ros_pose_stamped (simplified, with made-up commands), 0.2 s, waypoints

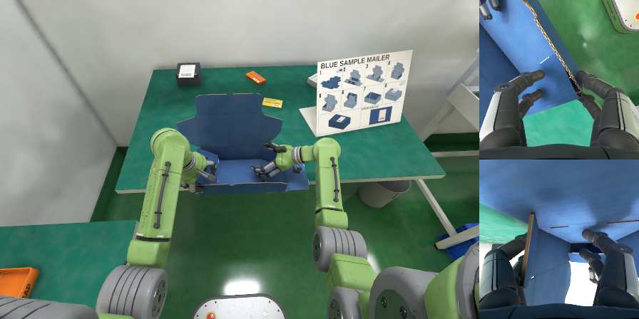R 607 -106 32, 32 75 -58, -93 36 -5, 70, tips 18 -43 146, 18 44 146, -18 43 146, -18 -43 147. L 514 99 74, 24 -17 -96, -76 58 -29, 49, tips 19 35 147, 18 -30 146, -18 -35 147, -18 33 147. Base. Camera 103 -3 717, 60 -3 -80, -5 -100 0
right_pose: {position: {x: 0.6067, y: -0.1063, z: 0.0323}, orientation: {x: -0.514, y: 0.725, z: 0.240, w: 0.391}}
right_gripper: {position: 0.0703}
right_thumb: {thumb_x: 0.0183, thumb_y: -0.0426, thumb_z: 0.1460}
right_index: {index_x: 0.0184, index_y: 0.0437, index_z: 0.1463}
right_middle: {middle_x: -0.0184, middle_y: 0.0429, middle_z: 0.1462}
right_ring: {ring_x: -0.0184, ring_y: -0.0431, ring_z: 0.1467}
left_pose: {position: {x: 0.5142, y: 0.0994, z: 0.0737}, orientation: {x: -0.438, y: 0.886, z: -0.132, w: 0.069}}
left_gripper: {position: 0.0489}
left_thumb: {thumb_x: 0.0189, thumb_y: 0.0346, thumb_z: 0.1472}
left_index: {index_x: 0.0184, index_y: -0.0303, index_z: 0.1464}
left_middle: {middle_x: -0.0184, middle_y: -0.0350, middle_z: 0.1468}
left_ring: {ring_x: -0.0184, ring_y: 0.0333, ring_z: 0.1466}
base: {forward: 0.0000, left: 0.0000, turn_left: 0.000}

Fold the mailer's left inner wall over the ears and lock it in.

right_pose: {position: {x: 0.6021, y: -0.1048, z: 0.0160}, orientation: {x: -0.520, y: 0.724, z: 0.231, w: 0.390}}
right_gripper: {position: 0.0712}
right_thumb: {thumb_x: 0.0183, thumb_y: -0.0406, thumb_z: 0.1458}
right_index: {index_x: 0.0184, index_y: 0.0455, index_z: 0.1482}
right_middle: {middle_x: -0.0184, middle_y: 0.0432, middle_z: 0.1462}
right_ring: {ring_x: -0.0184, ring_y: -0.0392, ring_z: 0.1465}
left_pose: {position: {x: 0.5142, y: 0.1016, z: 0.0870}, orientation: {x: -0.504, y: 0.837, z: -0.179, w: 0.114}}
left_gripper: {position: 0.0278}
left_thumb: {thumb_x: 0.0189, thumb_y: 0.0246, thumb_z: 0.1452}
left_index: {index_x: 0.0184, index_y: -0.0203, index_z: 0.1444}
left_middle: {middle_x: -0.0184, middle_y: -0.0250, middle_z: 0.1448}
left_ring: {ring_x: -0.0184, ring_y: 0.0213, ring_z: 0.1445}
base: {forward: 0.0000, left: 0.0001, turn_left: 0.000}
